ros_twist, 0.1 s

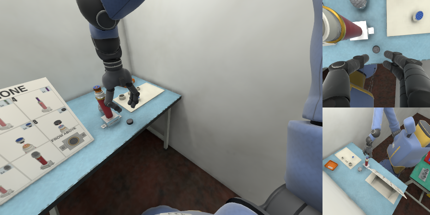R 551 77 876, 1 0 -100, 52 -85 1, 39, tips 0 -31 176, 15 30 178, -15 30 178. Base. Camera 138 -18 1195, 75 -14 -65, -18 -98 0

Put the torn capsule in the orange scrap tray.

twist: {linear: {x: -0.008, y: -0.003, z: 0.236}, angular: {x: 0.00, y: 0.00, z: 0.00}}
gripper: {position: 0.039}
thumb: {thumb_x: 0.000, thumb_y: 0.000, thumb_z: 0.000}
index: {index_x: 0.000, index_y: 0.000, index_z: 0.000}
middle: {middle_x: 0.000, middle_y: 0.000, middle_z: 0.000}
cmd_vel: {linear: {x: 0.000, y: 0.000}, angular: {z: 0.00}}
